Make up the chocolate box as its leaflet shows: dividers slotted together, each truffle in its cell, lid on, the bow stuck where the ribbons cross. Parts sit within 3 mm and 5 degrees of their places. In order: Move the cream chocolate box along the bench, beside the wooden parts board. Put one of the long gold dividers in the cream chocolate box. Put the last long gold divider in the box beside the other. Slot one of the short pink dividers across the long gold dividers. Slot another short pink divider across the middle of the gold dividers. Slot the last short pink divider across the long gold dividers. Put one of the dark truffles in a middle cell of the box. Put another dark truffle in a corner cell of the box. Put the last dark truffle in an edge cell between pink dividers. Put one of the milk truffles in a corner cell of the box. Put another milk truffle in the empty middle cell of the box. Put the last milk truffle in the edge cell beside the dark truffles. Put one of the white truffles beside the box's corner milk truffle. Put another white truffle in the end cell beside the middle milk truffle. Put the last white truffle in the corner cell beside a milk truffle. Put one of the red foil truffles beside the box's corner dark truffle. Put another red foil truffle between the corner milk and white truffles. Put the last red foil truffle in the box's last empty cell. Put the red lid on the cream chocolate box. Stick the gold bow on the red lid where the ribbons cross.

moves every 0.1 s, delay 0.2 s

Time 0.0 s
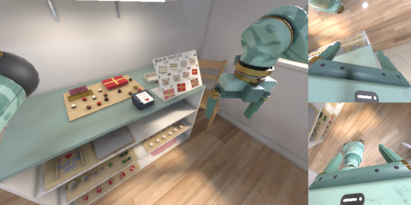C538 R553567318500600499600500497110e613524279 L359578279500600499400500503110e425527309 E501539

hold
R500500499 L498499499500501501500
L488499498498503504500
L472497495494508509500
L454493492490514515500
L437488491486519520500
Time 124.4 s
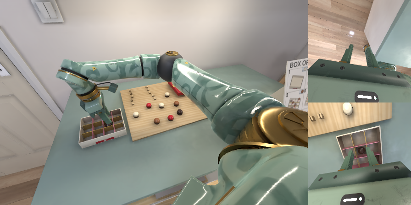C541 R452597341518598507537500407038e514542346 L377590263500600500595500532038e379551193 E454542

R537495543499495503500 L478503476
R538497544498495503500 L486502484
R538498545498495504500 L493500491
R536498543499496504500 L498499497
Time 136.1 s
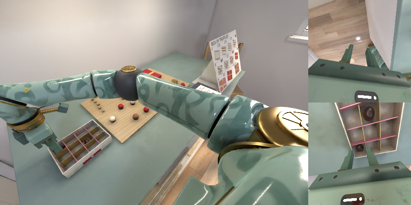C541 R411601309500600500577500436038e482545324 L366592251500600500595500532038e379553182 E454542

R525487519500514500500e523499525
R537492529500521500500e535504534
R546496536500525500500e544506537
R549498538500526500500
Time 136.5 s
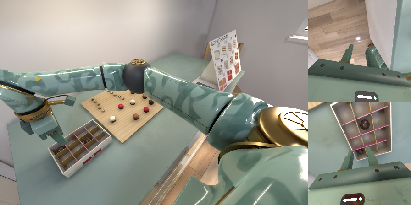C541 R421596316500600500563500422038e491544333 L366592251500600500595500532038e379553182 E454542

R551499539499526500500
R551500539499526499500
R551501540499527499500
R550500539500527499500
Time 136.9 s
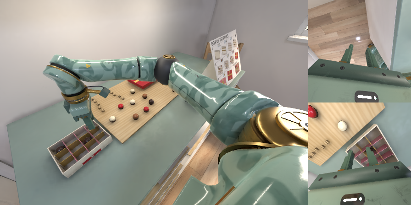C541 R443595333499600500527500404038e514546346 L366592251500600500595500532038e379553182 E454542

R551500539500527499500
R551500539499527499500
R551500539499527499500
R549500538500526500500
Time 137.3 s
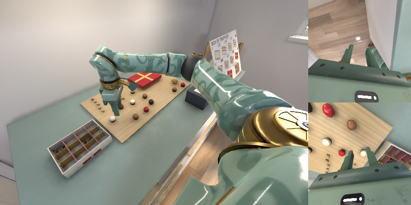C541 R465596350499600500486500401038e538547351 L366592251500600500595500532038e379553182 E454542

R549501538500526500500
R546502536500524499500
R541504531500521499500
R529506523500516499500
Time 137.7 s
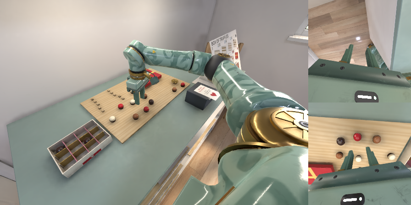C541 R486596366499600500450500414038e557547349 L366591251500600500595500532038e378553182 E454542

R516508513500510500500
R507507505501504500500
R503504501
R501501500500500500500
